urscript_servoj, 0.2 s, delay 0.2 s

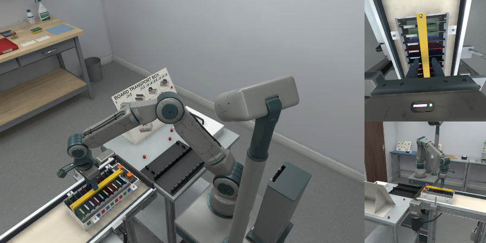R joints -17 36 36 86 -22 66 -34, 480 368 181, 0 0 -100, 100 1 0, 34. Torso joints 562. Base. Camera -246 622 1090, 51 -57 -65, -75 -67 -1
servoj([-0.2989, 0.6238, 0.6318, 1.4976, -0.3831, 1.1484, -0.5851])
rq_move(176)
set_torso([0.562])
set_base([0.000, 0.000, 0.0000])

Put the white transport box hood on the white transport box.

servoj([-0.1283, 0.4285, 0.6296, 1.6370, -0.2666, 1.1633, -0.5894])
set_base([0.000, 0.000, 0.0006])
